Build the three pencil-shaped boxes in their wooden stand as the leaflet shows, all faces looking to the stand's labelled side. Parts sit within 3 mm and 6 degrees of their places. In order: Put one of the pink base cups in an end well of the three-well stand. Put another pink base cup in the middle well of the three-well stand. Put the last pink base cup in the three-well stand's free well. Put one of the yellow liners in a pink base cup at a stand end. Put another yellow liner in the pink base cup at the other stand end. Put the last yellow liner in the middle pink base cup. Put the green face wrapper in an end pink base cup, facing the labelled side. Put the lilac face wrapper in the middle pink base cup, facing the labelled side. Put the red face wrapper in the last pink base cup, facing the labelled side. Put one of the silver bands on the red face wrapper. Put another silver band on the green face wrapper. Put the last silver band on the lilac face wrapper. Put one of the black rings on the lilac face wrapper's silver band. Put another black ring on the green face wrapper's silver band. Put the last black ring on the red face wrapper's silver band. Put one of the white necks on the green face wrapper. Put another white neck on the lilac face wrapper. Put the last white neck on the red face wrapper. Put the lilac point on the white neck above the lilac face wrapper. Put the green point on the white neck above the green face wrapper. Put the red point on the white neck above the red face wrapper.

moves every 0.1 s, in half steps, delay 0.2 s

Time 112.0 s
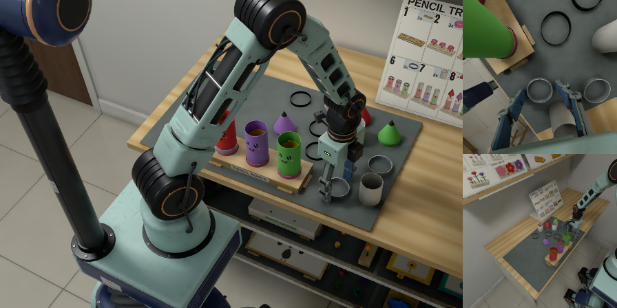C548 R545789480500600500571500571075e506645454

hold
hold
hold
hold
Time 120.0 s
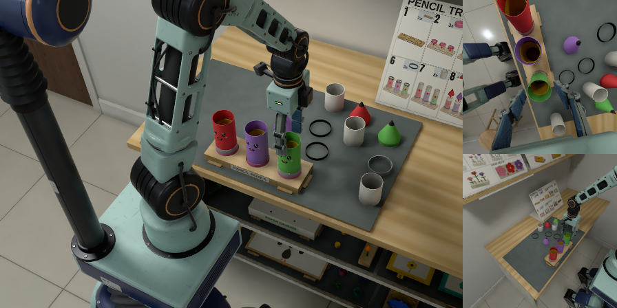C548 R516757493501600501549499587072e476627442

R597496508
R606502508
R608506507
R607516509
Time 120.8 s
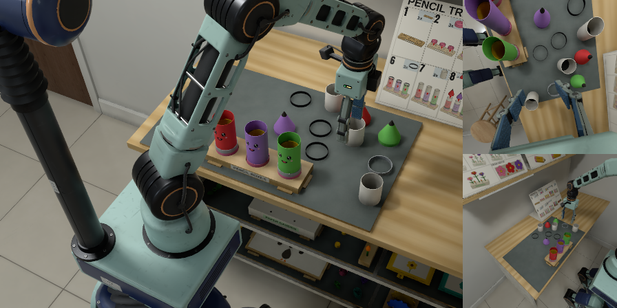C548 R554754496499600500549501587076e497637449

R556586506
R535576503
R514558502
R503534501
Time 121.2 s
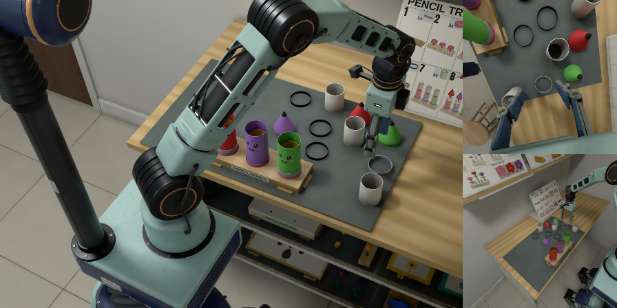C548 R570771497499600500549501587076e513650455

R500518500
R500508500
hold
R498502501
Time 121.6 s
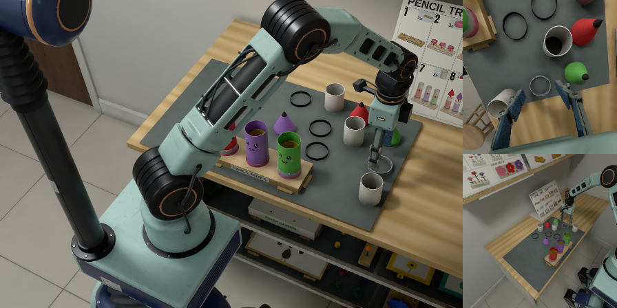C548 R572779497500600500549500587076e517655457

hold
hold
R501500502
hold
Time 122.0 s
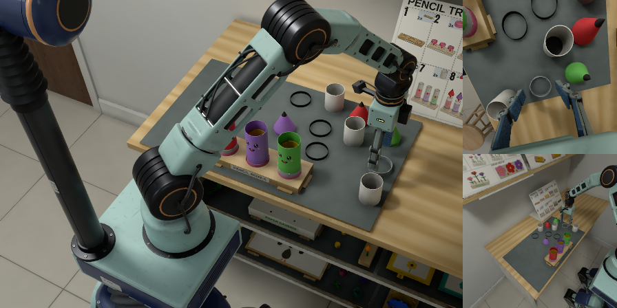C548 R572780497500600500549500587076e517655457

hold
R502508499
R505516497
R505530497
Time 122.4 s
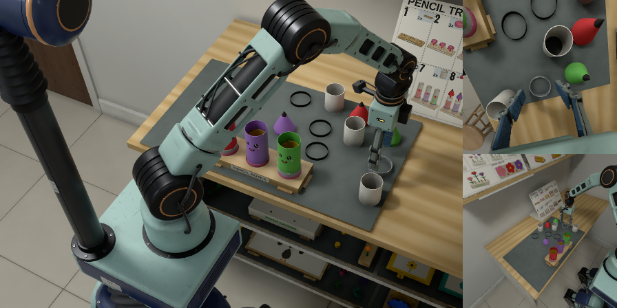C548 R572780497500600500549500587076e517655457

R502538499
R500534500
R501522502
R500510500
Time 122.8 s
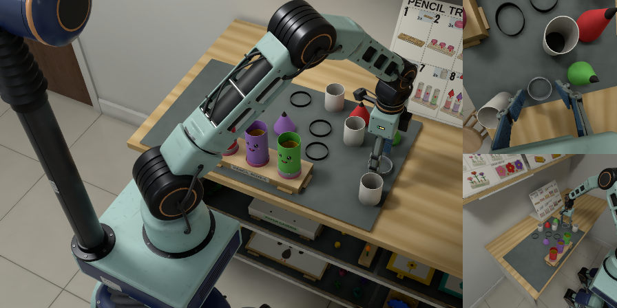C548 R573787497500600500549500587076e519659458

hold
hold
R500500500500500500479
hold
hold
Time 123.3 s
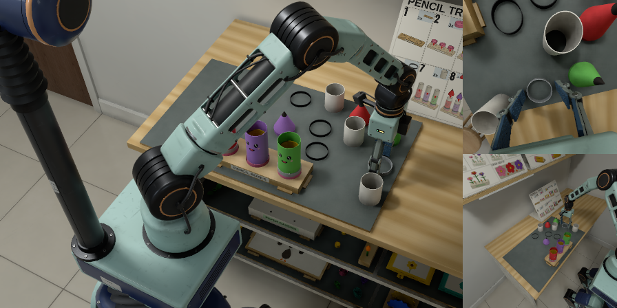C548 R573789497500600500549500587076e520660458

hold
hold
hold
R500500500500500500496
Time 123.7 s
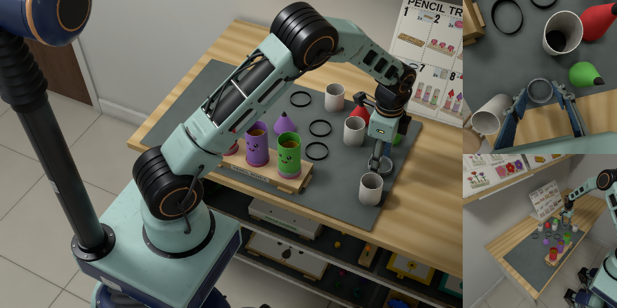C548 R573789497500600500549500587058e521660458

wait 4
R497488499
R491472500
R475444503
R458422505
R440416505
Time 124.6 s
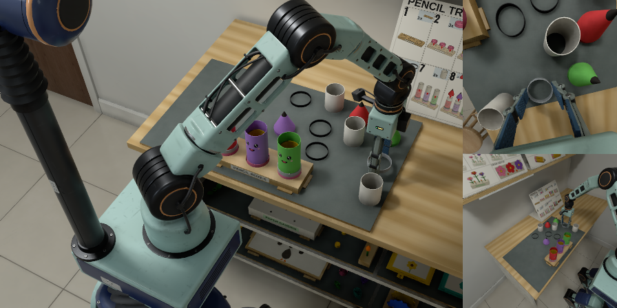C548 R572785497500600500549500587058e519658458

R429420506
R425424506
R423424507
R419428509
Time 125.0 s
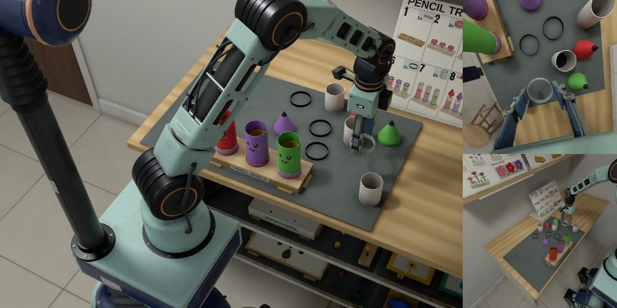C548 R558767498501600501549499587058e507645454

R417436508
R406454509
R398474510
R396490511
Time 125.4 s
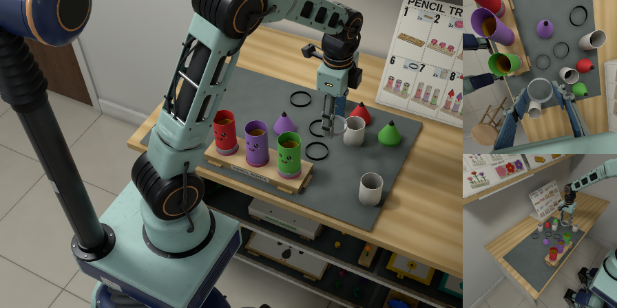C548 R541752500501600501549499587058e491634449

R394498510
R394500510
R397500508
R408500508
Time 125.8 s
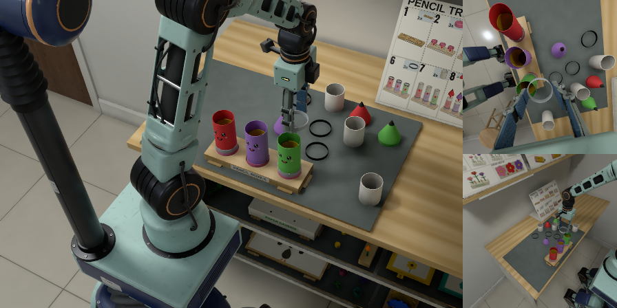C548 R517750502500600500549499587058e478628445

R421500508
R447504506
R472506503
R489510501
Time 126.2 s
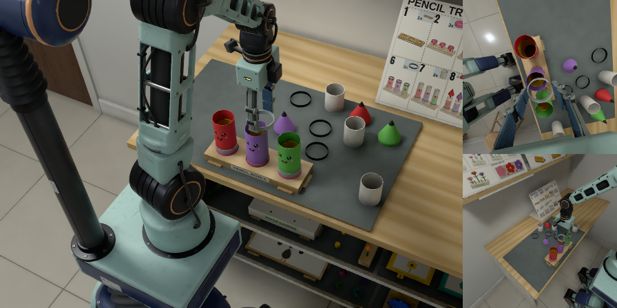C548 R499750504500600500549499587058e469626442

R496510502
R500508500
R500504500
hold
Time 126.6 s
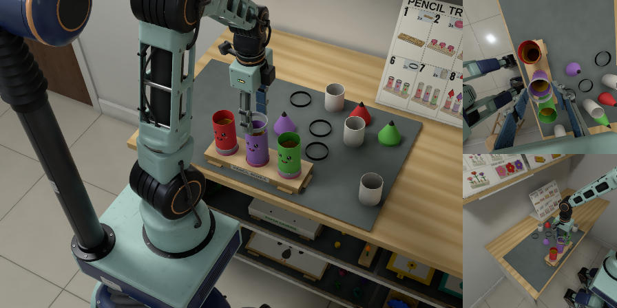C548 R496752505500600500549500587058e469626443

R500502500
hold
hold
hold
hold
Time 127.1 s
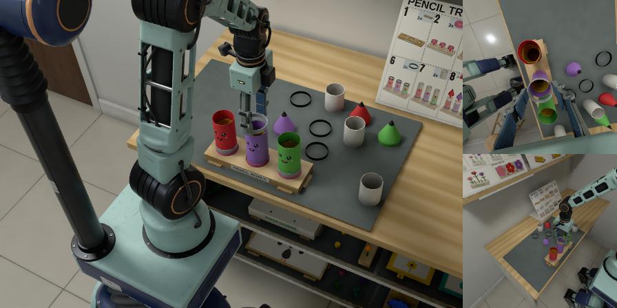C548 R496753505500600500549500587058e469626443

hold
R500506500
R500512500
R500514500
R499512498
R499512498
R500510500
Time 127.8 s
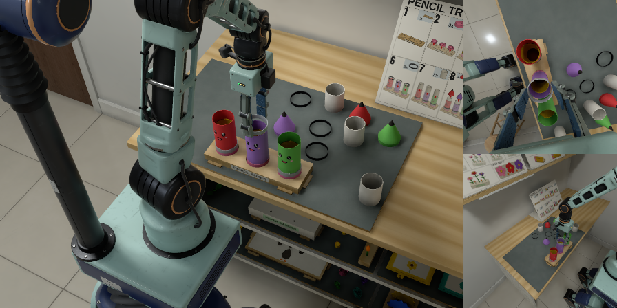C548 R496755505500600500549500587058e470627444

hold
R500502500
hold
hold
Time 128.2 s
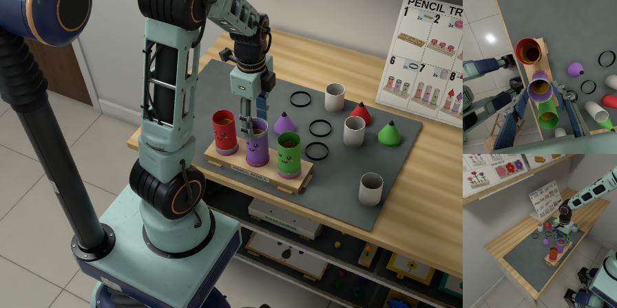C548 R496757504500600500549500587058e471627445

R500508500
R500518500
R500534500
R500544500
R500552500
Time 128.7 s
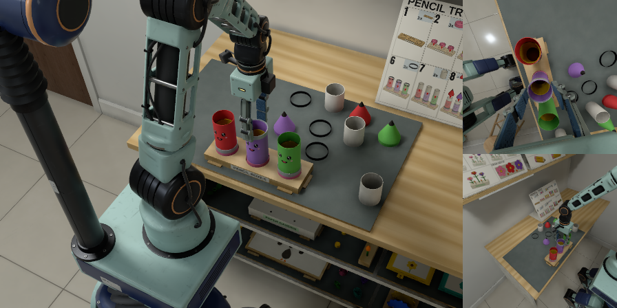C548 R496759504500600500549500587058e472627447

R500558500
R500556500
R500552500
R500542500
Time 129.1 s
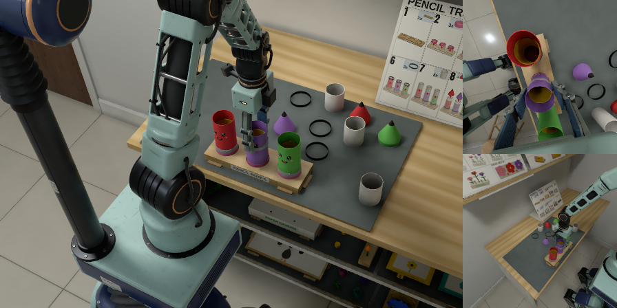C548 R496770505499600500549500587058e478631454

R500534500
R500522500
R499514498
R500506500
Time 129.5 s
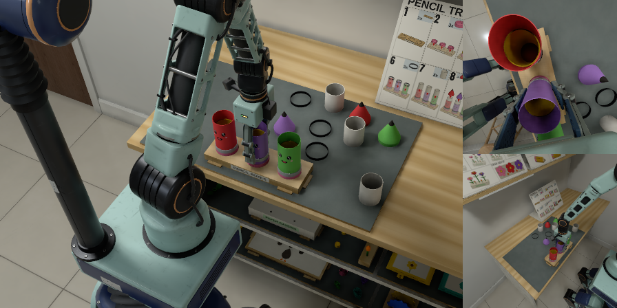C548 R496779505499600500549500587058e482635461

R500502500
hold
hold
R500502500500500500513
hold
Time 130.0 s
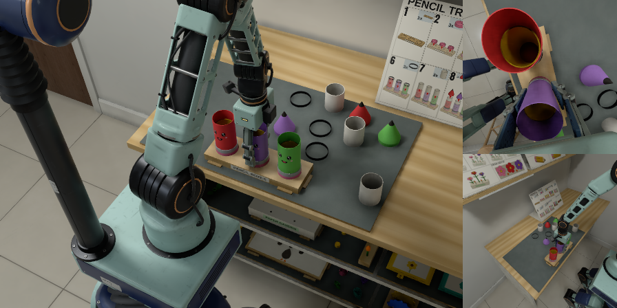C548 R496781505500600500549500587058e483636462

hold
hold
R502492499
R502480499
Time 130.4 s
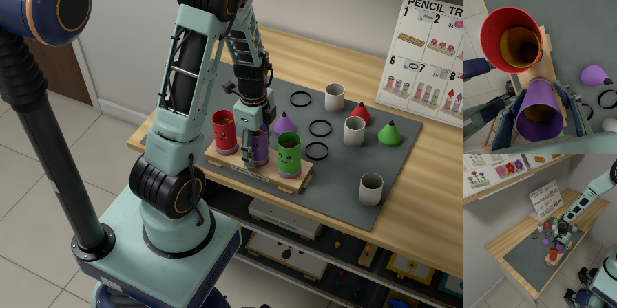C548 R496782505500600500549500587072e483636462

R500456500
R498426501
R500402500
R500396500
